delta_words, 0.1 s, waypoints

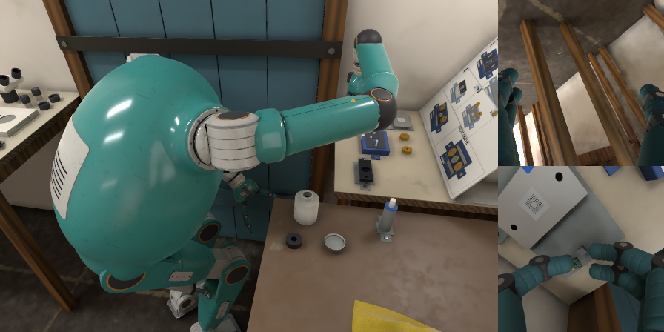R 315 577 960, 0 100 2, -76 1 -65, 14, tips 0 -16 129, 12 15 131, -12 15 130. L 16 896 836, 60 72 -35, 77 -40 50, 126, tips 0 75 145, 12 -74 147, -12 -74 147. Base. Camera 1353, -3 63 78, 100 5 0

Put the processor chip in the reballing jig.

R left 1 up 1 away 3 cw 28 close 1t500500500i500500500m500500500 L tipaway 0i500500500m500500500 B500500500
